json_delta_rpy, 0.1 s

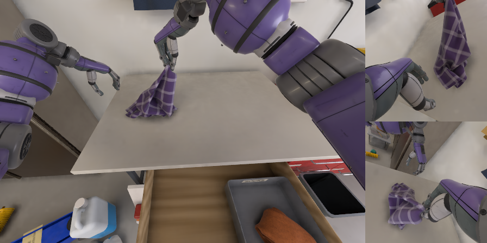R 624 45 327, 9 -5 -100, 50 86 0, 0, tips 13 40 124, 23 49 125, 4 48 125, -12 47 122. L 645 311 222, 0 0 -100, -69 73 0, 49, tips 15 -15 124, 21 -79 125, 4 -79 126, -12 -80 122. Base. Head 0 46. Camera 191 0 498, 70 0 -72, 0 -100 0

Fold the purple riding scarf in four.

{"right": {"position": {"x": -4.6, "y": -5.3, "z": 9.2}, "rotation": {"roll": 0.5, "pitch": 0.9, "yaw": -2.0}}, "left": {"position": {"x": 7.9, "y": -9.9, "z": -5.2}, "grip": 0.52}}
